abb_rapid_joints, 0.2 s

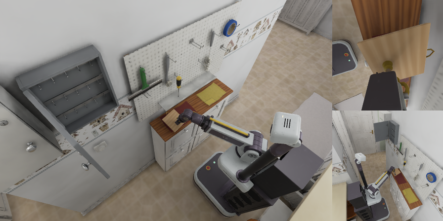R joints -30 101 4 4 -3 -77 -69, 539 267 76, 38 15 -91, 91 13 40, 0. Torso joints 597. Camera 28 780 1302, 44 -35 -83, -63 -78 0
MoveAbsJ [-29.8,101.4,4.0,4.0,-3.2,-77.4,-69.5], vmax, fine, tool0;
g_MoveTo 0.0;
Set_torso [597.3];

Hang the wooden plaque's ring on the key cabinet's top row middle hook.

MoveAbsJ [-38.1,101.5,4.3,4.3,-9.6,-71.5,-63.7], vmax, fine, tool0;
